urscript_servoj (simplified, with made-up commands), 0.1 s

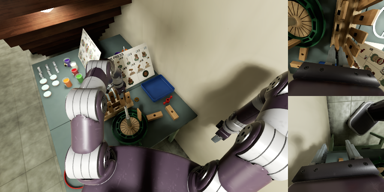R joints 29 33 33 107 0 8 -80, 339 -342 216, 0 0 -100, -78 63 0, 60. L joints 11 51 38 54 0 36 -57, 527 277 176, 1 0 -100, 72 70 0, 11. Torso joints 891. Base. Camera 15 13 975, 55 11 -83, 19 -98 0
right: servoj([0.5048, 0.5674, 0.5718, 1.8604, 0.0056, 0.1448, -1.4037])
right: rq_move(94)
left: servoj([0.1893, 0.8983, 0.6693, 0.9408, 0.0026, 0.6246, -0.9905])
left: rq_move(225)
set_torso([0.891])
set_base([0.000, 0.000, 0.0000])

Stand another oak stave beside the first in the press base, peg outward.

left: servoj([0.1884, 0.8022, 0.6766, 1.0025, 0.0018, 0.6616, -0.9279])
left: rq_move(255)
set_base([0.000, 0.000, -0.0004])
